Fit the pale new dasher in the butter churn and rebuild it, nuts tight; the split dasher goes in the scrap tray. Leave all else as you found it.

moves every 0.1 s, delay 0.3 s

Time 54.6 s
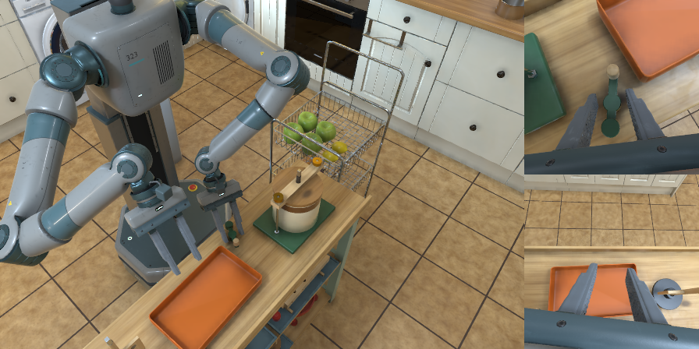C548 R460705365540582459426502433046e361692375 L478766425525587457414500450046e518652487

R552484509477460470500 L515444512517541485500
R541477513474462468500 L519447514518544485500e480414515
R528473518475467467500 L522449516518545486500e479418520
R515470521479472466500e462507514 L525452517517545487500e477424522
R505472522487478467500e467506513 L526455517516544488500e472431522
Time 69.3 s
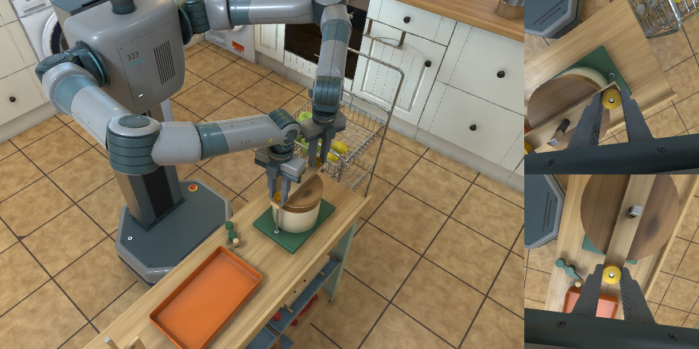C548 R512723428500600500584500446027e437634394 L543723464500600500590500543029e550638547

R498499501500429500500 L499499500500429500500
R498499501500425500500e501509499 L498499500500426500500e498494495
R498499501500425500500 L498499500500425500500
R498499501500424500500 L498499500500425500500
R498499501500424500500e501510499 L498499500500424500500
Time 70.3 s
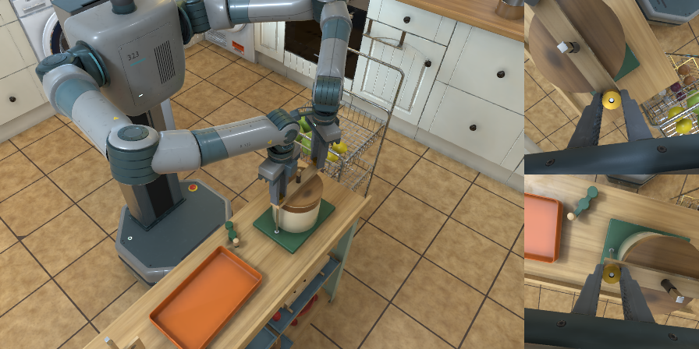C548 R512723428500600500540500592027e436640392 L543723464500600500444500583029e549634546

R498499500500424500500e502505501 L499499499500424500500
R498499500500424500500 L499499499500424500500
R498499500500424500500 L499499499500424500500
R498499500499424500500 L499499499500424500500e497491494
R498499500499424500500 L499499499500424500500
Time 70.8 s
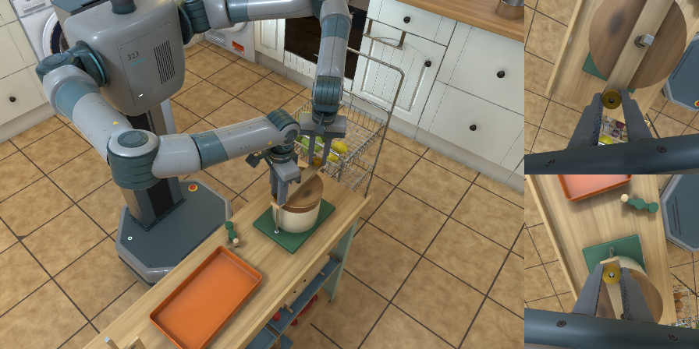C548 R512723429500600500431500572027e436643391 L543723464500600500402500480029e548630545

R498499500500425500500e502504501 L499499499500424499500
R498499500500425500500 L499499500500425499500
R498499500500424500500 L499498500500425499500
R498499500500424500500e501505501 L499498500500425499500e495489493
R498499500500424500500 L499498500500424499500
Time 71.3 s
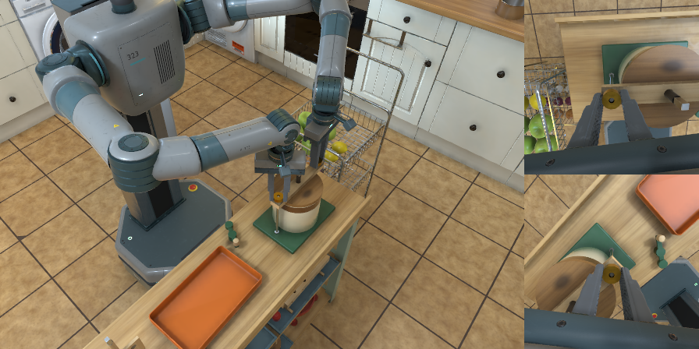C548 R512723429500600500401500485027e436645391 L543723464500600500461500408029e547626544

R498499500500425500500 L499498500500424499500
R498499500500424500500e501505500 L499498500500424499500e493486490
R498499500500437500500 L499498500500437500500
R498499500500460500500 L499499500500460500500
hold
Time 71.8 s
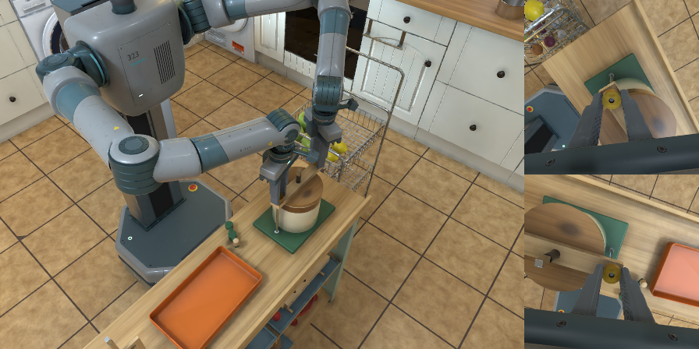C548 R512723429500600500466500406027e436647391 L543723464500600500562500421029e545621542

R498499500500494500500
hold
hold
hold
R498499500500501500512 L499499500500500500510
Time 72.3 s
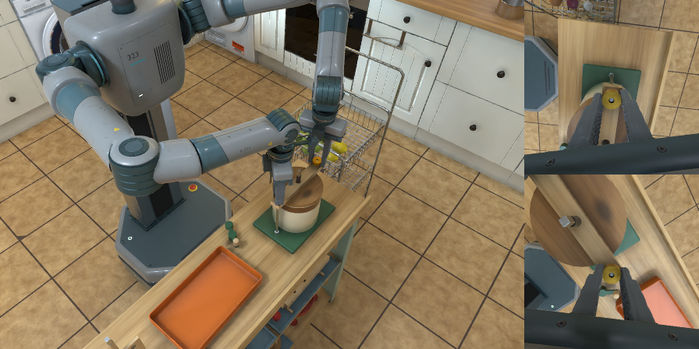C548 R512723428500600500512500401027e436647391 L543723464500600500590500456029e544618541

hold
hold
hold
R499499501500504500500 L499499501500504500500
R499499501500523500500 L498499501500524500500e509524506
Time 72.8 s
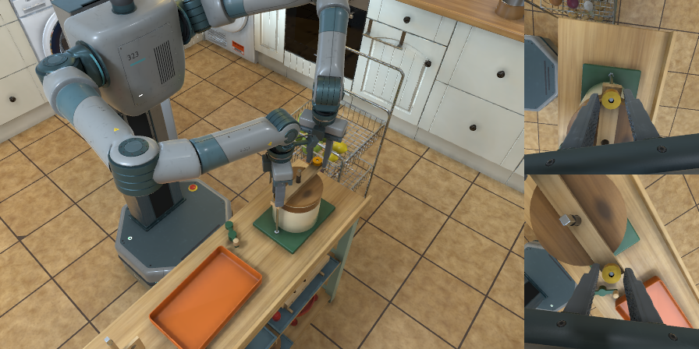C548 R512723428500600500512500401039e436647391 L543723464500600500590500456039e544618541

R499499501500546500500 L498499500500547499500e515542512
R499499500500564499500 L499499501500564499500e516548513
R500499501500572499500 L500499501500572500500
R499499500500574500500e501498501 L500499501500574500500
R498499500500574500500 L499499500500575500500
R498499500500574500500e502496502 L499499500500576500500
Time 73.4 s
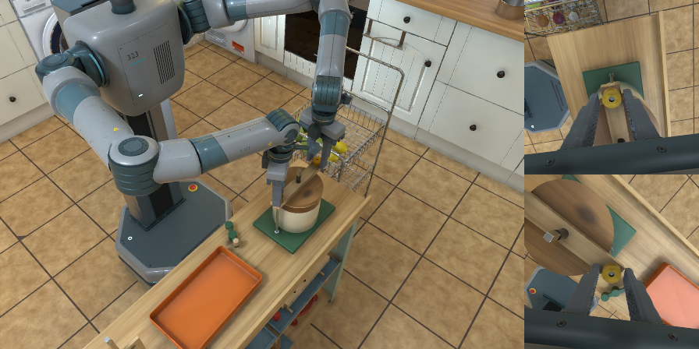C548 R512723429500600500453500412039e435646391 L543723464500600500549500413039e548630545

R498499500500575500500 L499499500500576500500
R499499500500575500500e502495502 L499499500500576500500e501509499
R499499500500575500500 L498499500500575500500
R499499500500574500500 L499499500500575500500
R498499501500574500500e502497502 L498499500500576500500e501507500
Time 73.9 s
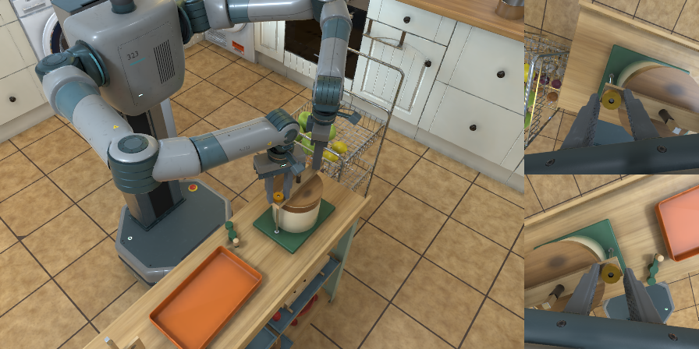C548 R512723429500600500401500487039e436645391 L543723464500600500456500410039e549635546

R499499500500575500500 L499499500500576500500
R499499500500575500500e503494503 L499499501500576500500
R499499500500575500500 L499499501500575500500
R499499500500574500500 L499499500500575500500e501507500
R499499500500574500500 L499499500500575500500
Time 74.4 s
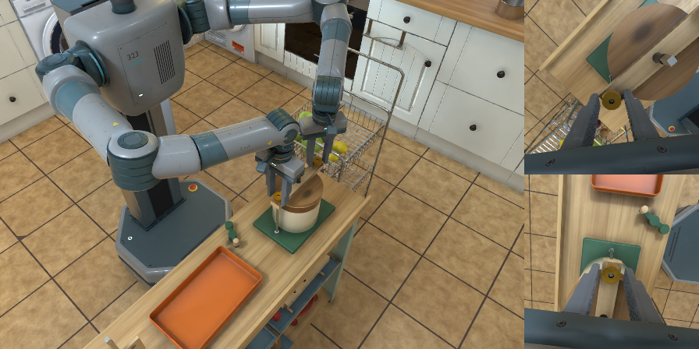C548 R512723428500600500449500586039e436642391 L543723464500600500400500506039e550638547

R499499501500575500500e501495502 L498499500500576500500
R498499501500575500500 L498499500500576500500
R498499501500575500500e502493503 L498499500500576500500e500505498
R498499501500574500500 L499499501500576500500
R499498500500574500500 L499499500500576500500
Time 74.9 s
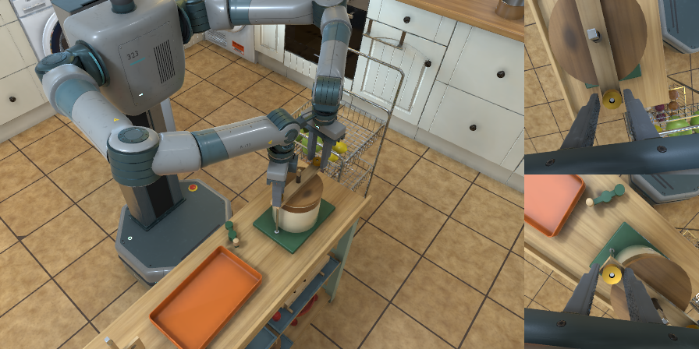C548 R512723428500600500550500587039e436640392 L543723464500600500458500591039e550640547

R499499500500575499500e502493503 L499498500500575500500
R499499500500575499500 L499499500500575500500e500504498
R499499500500574499500 L499499500500574499500
R499498500500558500500 L498499501501562499500
R499499500500538500461 L498499500501546499461
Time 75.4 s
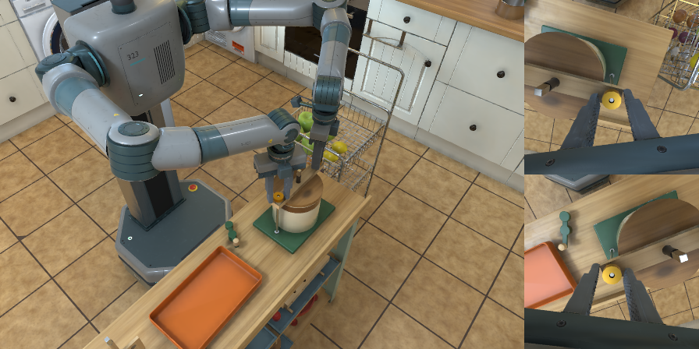C548 R512723428500600500599500510039e436636393 L543723464500600500550500586039e551642548

R498499500500519500500 L498499500501527500500
hold
L499499500500504500500
R498500500500499500500 L499499500500499500500
R498499500500481500500 L499499500500481500500
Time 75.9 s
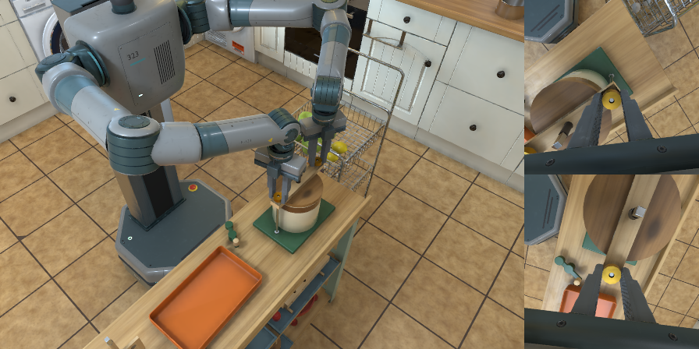C548 R512723429500600500585500448028e437635394 L543723464500600500595500532029e551643547

R498499500500458500500e500506499 L499499500499457500500
R498499500500438500500 L499499500499438500500e499496497
R498499500500428500500 L499499500500428500500
R498499500500425500500e500511498 L499499500500426500500
R498499500500424500500 L499499500500425500500
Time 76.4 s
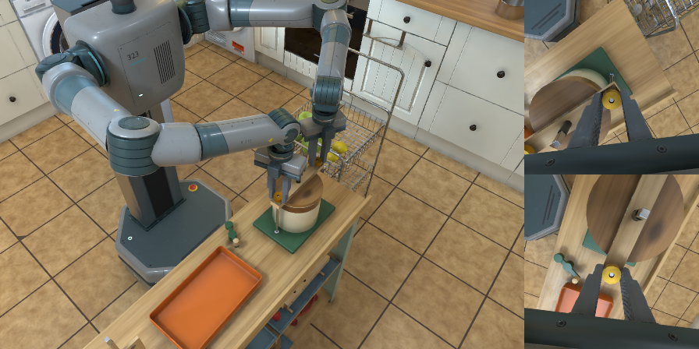C548 R512723429500600500596500470028e436636393 L543723464500600500584500554029e551642548

R498499500500424500500e501509499 L499499500500425500500
R498499500500424500500 L499499500500424499500
R498499500500425500500 L499499500500424499500
R498499500500425500500e502509500 L499499500500424499500e499496497
R498499500500425501500 L499499500500424500500
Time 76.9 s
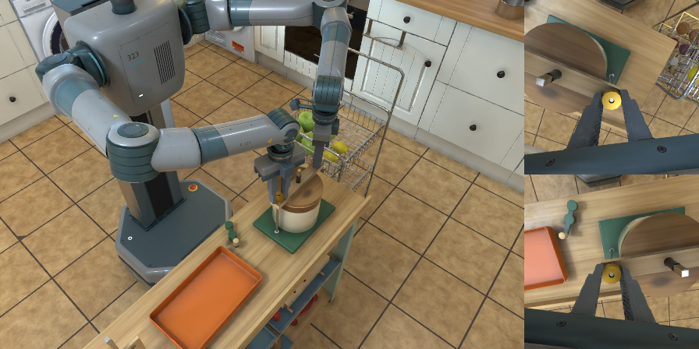C548 R512723429500600500565500576028e436639392 L543723464500600500484500599029e550640547

R498499500500424500500 L499499500500424500500
R498499500500424500500e502507501 L499499500500425499500e499495496
R498499500500424500500 L499499500500425499500
R498499500500424500500 L499499500500425499500
R498499500500424500500e502506501 L499499500500424500500e498493495
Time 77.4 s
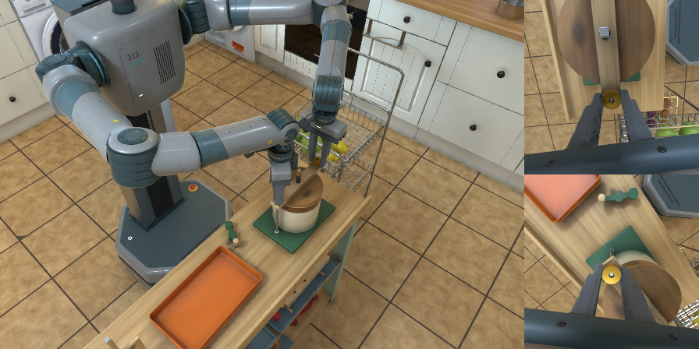C548 R512723428500600500475500597028e436642391 L543723464500600500410500543029e550638547

R498499500500425500500 L499499500500424500500
R498499500500425500500 L499499500500424499500
R498499500500425500500e502505501 L499499500500424499500
R498499500500424500500 L499499500500424500500
R498499500500424500500 L499499500500425500500
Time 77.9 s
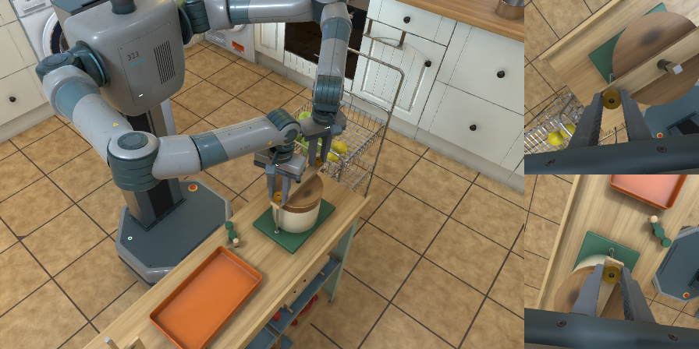C548 R512723428500600500401500514028e436644391 L543723464500600500425500433029e549635547

R498499500500424500500e502505501 L499499500500425500500e498493495
R498499500500424500500 L499499500500425499500
R498499500500425500500 L499499500500424500500
R498499500500425500500e500505500 L499499500500424500500
R498499500500439500500 L499499500500439500500
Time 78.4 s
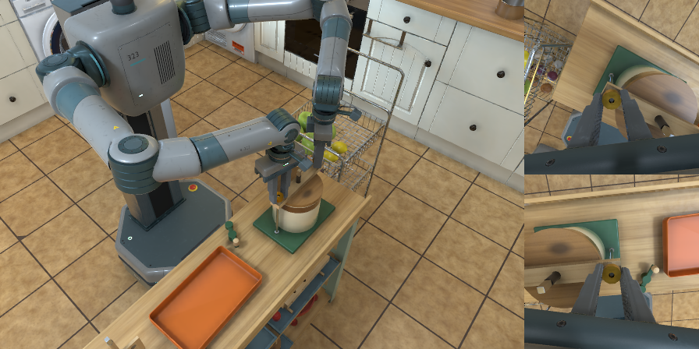C548 R512723428500600500432500427028e436646391 L543723464500600500512500401029e549632546

R498499500500462500500 L499499500500462500500
hold
hold
hold
hold
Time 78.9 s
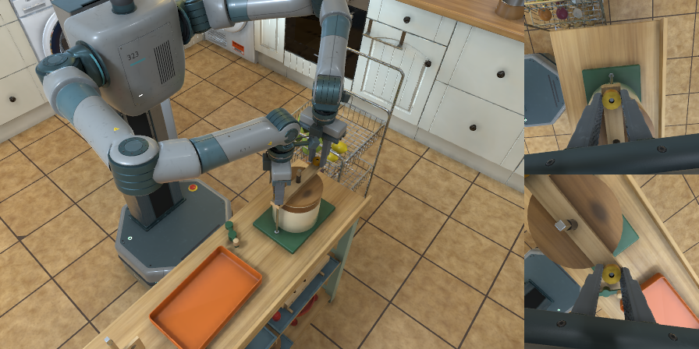C548 R512722429500600500510500400028e436647391 L543723464500600500582500443029e548630545

R498499500500500500511 L499499500500500500510
hold
hold
hold
R499499501500506500500 L498499500500506500500
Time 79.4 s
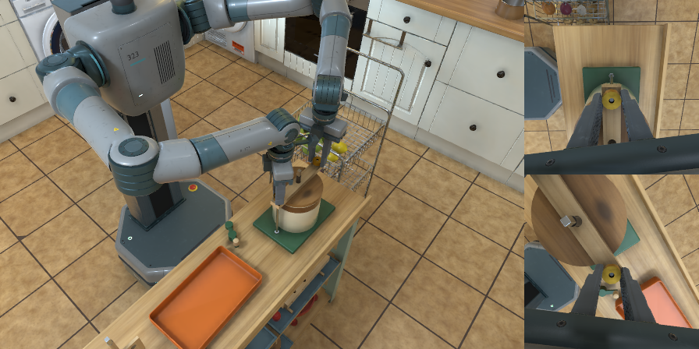C548 R512722428500600500512500401039e435647391 L543723464500600500584500445039e548630545

R499499501500526500500 L498499500500526500500
R499499501500549500500e502498502 L499499500500549499500e501506498
R499499500500565500500 L499499500500566499500
R499499500500572500500 L499499500500573500500
R498499500500574500500e501498501 L498499501500575500500
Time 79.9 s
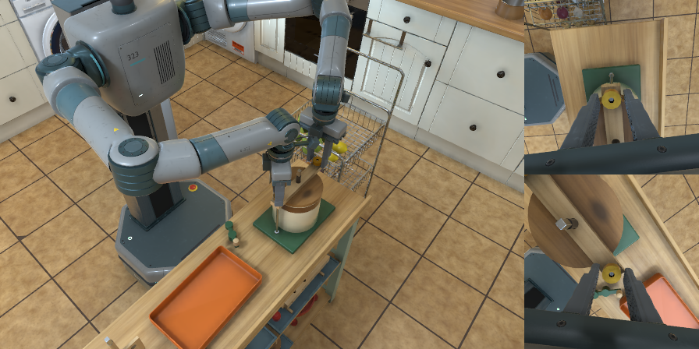C548 R512723429500600500489500401039e436647391 L543723464500600500569500427039e548631546

R498500500499575500500 L499499501500575500500e501507498
R499499500499575500500 L499499500500575500500
R499499500499574500500 L498499500500575500500
R499498500500574500500e502496502 L498499500500575500500
R499499500500575500500 L499499500500576500500
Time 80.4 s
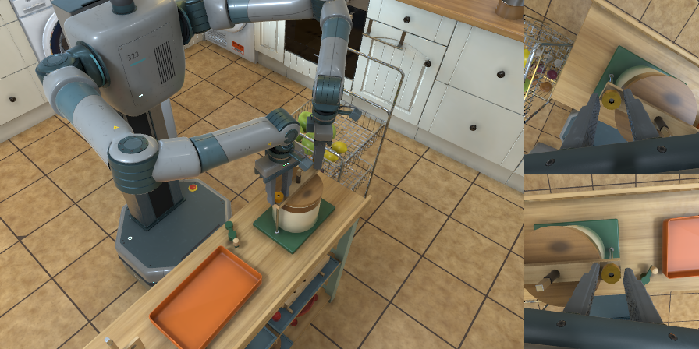C548 R512723429500600500409500459039e436645391 L543723464500600500472500404039e549633546

R499499500500575500500 L499499500500576500500
R498500501500575500500e502497502 L499499500500576500500
R498499501500574500500 L499499501500575500500e501507500
R498499501500574500500 L499499501500575500500
R499498500500575500500 L499498500500575500500
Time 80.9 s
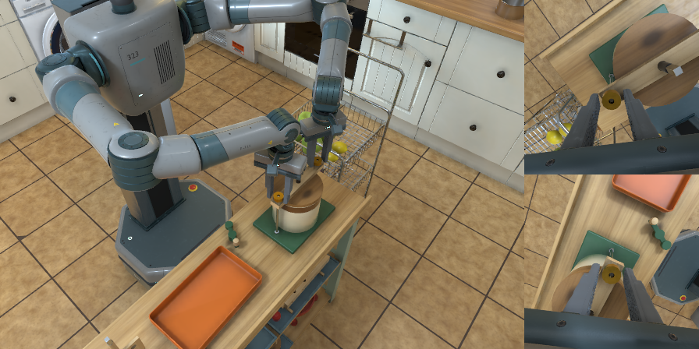C548 R512723428500600500426500567039e436643391 L543723464500600500401500489039e550637547

R499499500500575500500e502497502 L498499500500575500500e500505497
R499499500500575500500 L499499500500575500500
R499499500500575500500 L499499500500575500500
R498499501500575500500e501494502 L499499500500576500500
R499499500500574500500 L499499501500576500500
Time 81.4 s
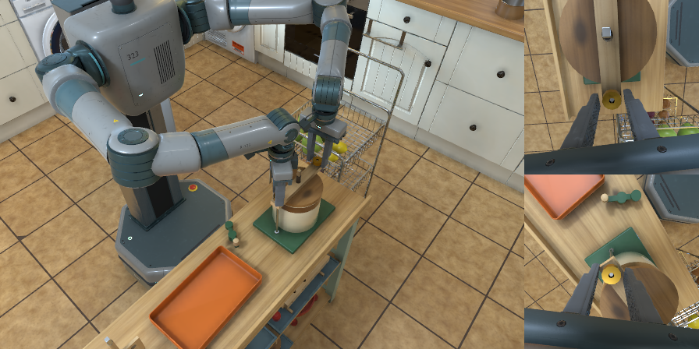C548 R512723428500600500512500599039e436641392 L543723464500600500434500575039e550639547

R499499500500574500500 L498499501500576500500
R499499500500574500500e502494503 L498499500500575500500e500504497
R498499501500575500500 L498499500500575500500
R498499500500575500500 L499499500500575500500
R499499500500573500500e502494503 L499499500500573500500
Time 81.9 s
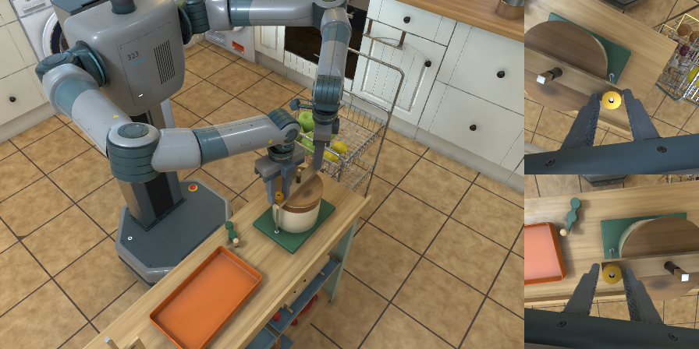C548 R512723428500600500592500539039e436638392 L543722464500600500534500594039e551641548

R499499500500556499500 L499499500500557499500
R499499500500536500461 L499499500500537499461
R498499501500518500500 L499499500500518499500
hold
hold
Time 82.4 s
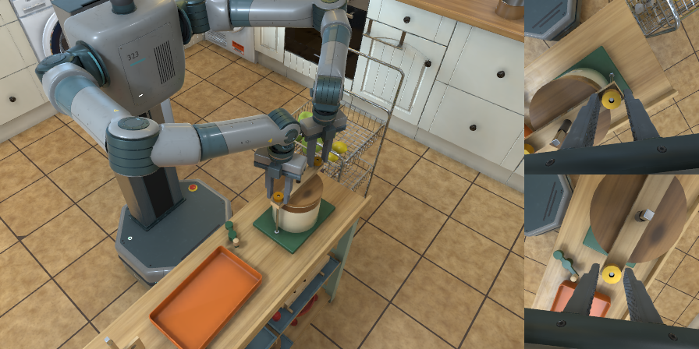C548 R512723428500600500588500452029e436635393 L543723464500600500595500531029e551643548

R498499500500497500500 L499499500500498500500
R498499500500478500500 L499499500500479500500
R498499500500455500500e501507500 L499499500500455500500e500497496
R498499500500437500500 L499499500500436500500
R498499501500428500500 L499499500500428500500
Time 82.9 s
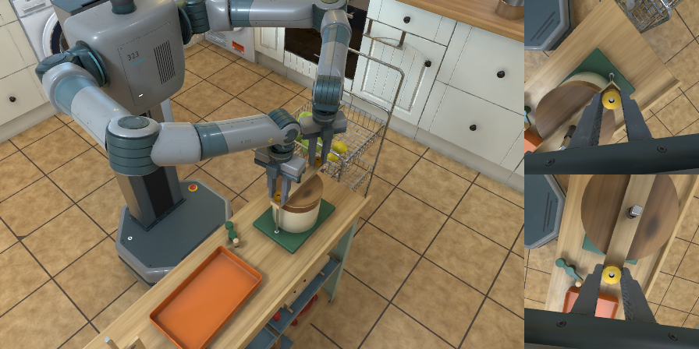C548 R512723428500600500590500457029e436635393 L543723464500600500593500536029e551643548

R498499501500425500500e501510499 L499499500500426500500
R498499501500424500500 L498499500500425500500
R498499501500424500500 L498499500500424500500e499496497
R498499501500424500500 L498499500500424500500
R498499501500424500500e500508499 L498499500500424500500
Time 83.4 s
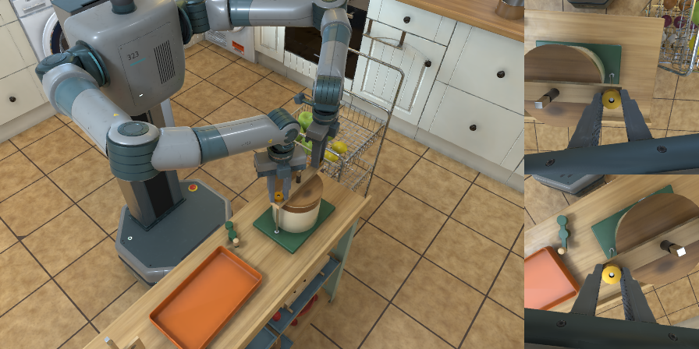C548 R512723428500600500590500544029e436638392 L543723464500600500530500595029e551641548

R498499500500424500500 L498499500500425500500
R498499500500424500500 L498499500500425500500e499496497
R498499500500424500500 L498499500500425500500
R498498500500424500500e501507500 L498499500500424500500
R498498500500424500500 L499499499500424500500
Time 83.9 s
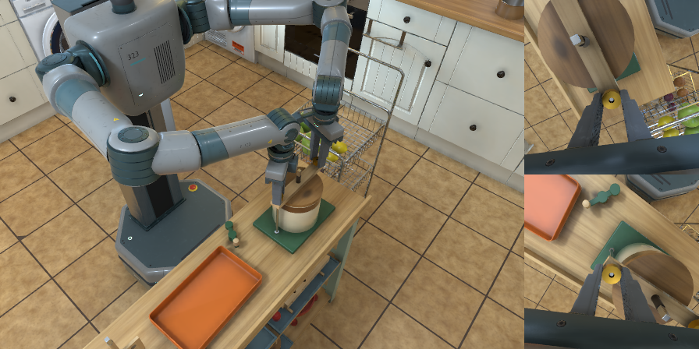C548 R512723428500600500505500600029e436641392 L543723464500600500431500572029e550639547

R498498500500424500500e501505501 L499499499500424500500e498493494
R498498500500424500500 L499499499500424500500
R498498500500424500500 L499499499500424500500
R498498500500424500500e501507500 L499499500500424499500
R498498500500424500500 L498498500500425499500
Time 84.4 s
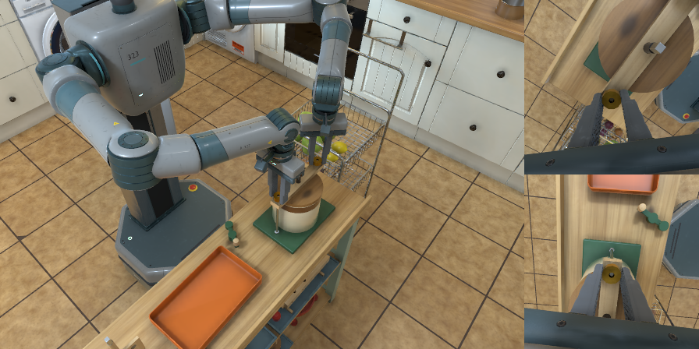C548 R512722429500600500415500552029e436643391 L543722464500600500404500473029e550636547

R498498500500424500500e502504501 L498498500500425499500
R498498500500425500500 L498498500500425499500
R498498500500425500500e502503501 L498498500500424499500e497491495
R498498500500425500500 L498498500500424499500
R498498500500424500500 L498498500500424499500
